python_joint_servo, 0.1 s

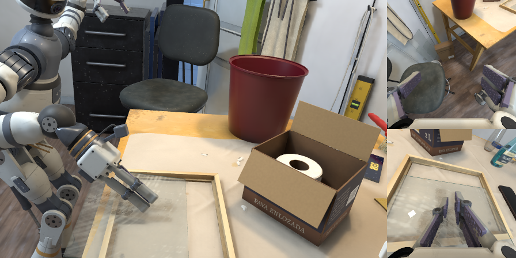R joints -20 73 -125 103 66 54 -3, 450 -586 39, 78 -22 -59, -5 -96 28, 14. L joints 33 103 -122 126 129 94 21, 259 258 270, 62 -28 -73, -54 -83 -14, 120. Torso joints 391. Camera 484 -1117 465, 8 89 -44, 99 -5 9
right.servo_j([-0.341, 1.282, -2.177, 1.799, 1.147, 0.948, -0.049])
right.gripper.move(0.014)
left.servo_j([0.581, 1.802, -2.129, 2.194, 2.245, 1.634, 0.365])
left.gripper.move(0.120)
torso.move(0.391)

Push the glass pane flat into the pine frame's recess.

right.servo_j([-0.337, 1.357, -2.243, 1.741, 1.156, 0.885, -0.011])
left.servo_j([0.580, 1.804, -2.129, 2.193, 2.245, 1.633, 0.365])
